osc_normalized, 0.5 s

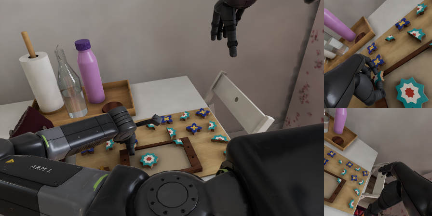R 437 22 409, 0 0 -100, 100 0 0, 96, tips 15 -12 123, 21 106 124, 4 106 125, -13 107 122, -28 104 102. L 504 295 43, 0 0 -100, -100 -7 0, 9, tips 18 -30 107, 18 -63 108, 6 -45 62, -10 -43 55, -22 -42 51. Base. Camera -105 247 621, 82 -9 -57, -15 -99 -6

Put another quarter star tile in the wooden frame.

[0.000, 0.000, 0.000, 0.000, 0.000, 0.000, -1.00, 0.000, 0.000, 0.000, 0.000, 0.000, 0.000, 0.000, 0.000, 0.000, 0.000, 0.000, 0.000, 0.000, 0.000, 0.000, -0.006, 0.002, -0.093, 0.030, 0.023, -0.027, 1.00, 0.000, 0.000, 0.000, 0.000, 0.000, 0.000, 0.000, 0.000, 0.000, 0.000, 0.000, 0.000, 0.000, 0.000, 0.000, 0.000, 0.000, 0.000]
